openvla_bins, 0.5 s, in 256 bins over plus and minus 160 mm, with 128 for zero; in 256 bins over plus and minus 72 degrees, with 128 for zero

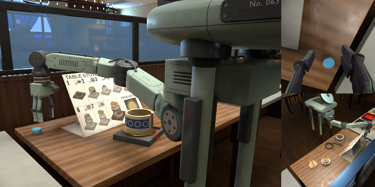R -415 98 994, 0 98 19, -43 17 -89, 58. Base. Camera 396, 0 -98 -21

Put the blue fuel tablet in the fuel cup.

93 146 147 128 128 128 124 128 128 128
